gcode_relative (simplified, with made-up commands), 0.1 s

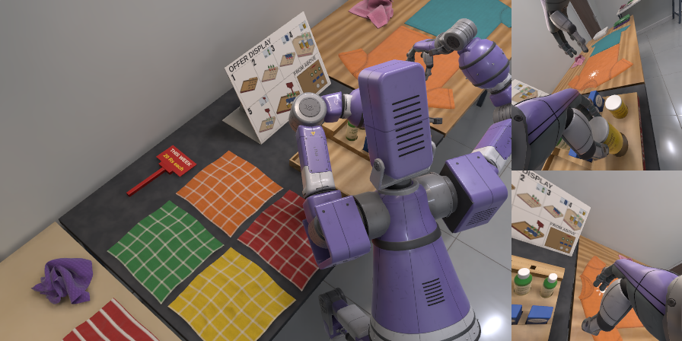R 558 -322 228, 0 0 -100, 99 11 0, 62, tips 15 8 125, 24 85 125, 7 85 125, -10 40 66. L 400 -191 128, 0 0 -100, -91 41 0, 43, tips 14 -15 124, 24 -74 125, 6 -73 125, -10 -43 56. Base. Camera -501 544 1256, 62 -17 -77, -31 -95 -3

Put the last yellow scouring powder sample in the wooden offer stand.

T1 G91 G1 X0.0 Y0.0 Z0.0 A0.0 B0.0 C0.0 S62.1
T2 G91 G1 X0.1 Y-0.1 Z-3.1 A0.0 B0.0 C0.0 S28.4
